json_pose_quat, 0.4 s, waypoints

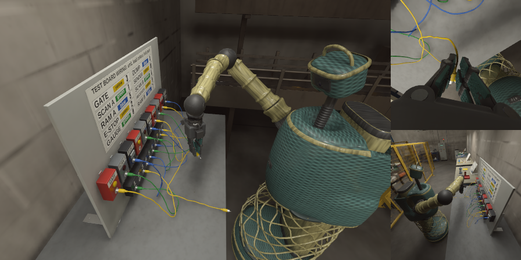R 591 74 235, -4 5 -100, -83 -56 0, 12. Base. Camera 539 746 831, 6 -81 -58, -100 -10 2
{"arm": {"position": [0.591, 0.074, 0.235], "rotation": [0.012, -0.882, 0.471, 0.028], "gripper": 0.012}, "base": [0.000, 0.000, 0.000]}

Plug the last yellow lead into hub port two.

{"arm": {"position": [0.582, 0.054, 0.275], "rotation": [-0.004, -0.700, 0.714, 0.001], "gripper": 0.007}, "base": [0.000, 0.000, -0.001]}
